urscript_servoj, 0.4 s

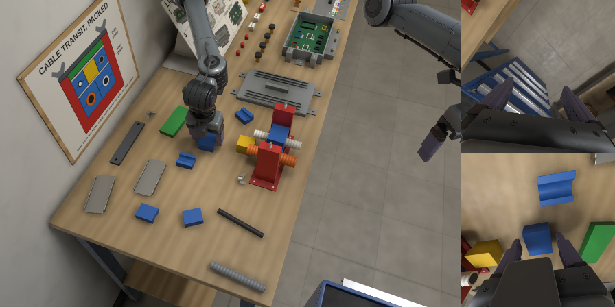R joints -21 -5 0 103 38 -89 -8, 261 -253 34, -12 7 -99, -52 -85 0, 70. L joints 37 -7 8 72 -31 -111 27, 610 197 276, 0 0 -100, 0 100 0, 94. Torso joints 746. Base. Camera 925 -366 894, -56 15 -81, 27 96 0
servoj([-0.3630, -0.0874, -0.0020, 1.7993, 0.6651, -1.5493, -0.1404]) # right
rq_move(66) # right
servoj([0.6476, -0.1270, 0.1458, 1.2549, -0.5476, -1.9394, 0.4763]) # left
rq_move(0) # left
set_torso([0.746])
set_base([0.000, 0.000, 0.0000])

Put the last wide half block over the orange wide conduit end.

rq_move(229) # right
set_base([0.000, 0.000, 0.0001])
